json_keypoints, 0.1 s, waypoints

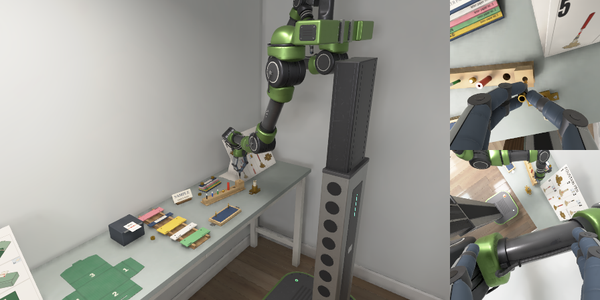R 246 -234 1629, 10 8 -99, 89 -45 5, 126, tips 0 -75 146, 12 74 147, -12 74 147. L 519 -45 948, 1 4 -100, -35 -94 -4, 3, tips 0 11 145, 12 -8 146, -12 -10 146. Base. Camera -557 1335 1723, 61 -71 -35, -76 -65 -3
{"right": {"points": [234.8, -243.0, 1747.6, 181.4, -200.5, 1624.8, 311.5, -266.7, 1632.3], "thumb": [0.0, -74.9, 145.6], "index": [11.5, 73.6, 146.7], "middle": [-11.5, 73.6, 146.7]}, "left": {"points": [517.9, -49.2, 1067.6, 515.3, -55.3, 947.2, 523.2, -34.2, 948.1], "thumb": [0.0, 10.6, 144.6], "index": [11.5, -8.2, 146.3], "middle": [-11.5, -9.9, 146.3]}, "base": [0.0, 0.0, 0.000]}

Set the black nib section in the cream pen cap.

{"right": {"points": [234.6, -242.5, 1747.7, 181.4, -200.2, 1624.8, 311.4, -266.4, 1632.5]}, "left": {"points": [495.5, -57.2, 1072.7, 494.4, -62.3, 952.4, 496.9, -42.5, 953.2], "thumb": [0.0, 5.3, 142.6], "index": [11.5, -3.8, 144.8], "middle": [-11.5, -5.2, 144.4]}, "base": [-0.1, 0.0, 0.000]}
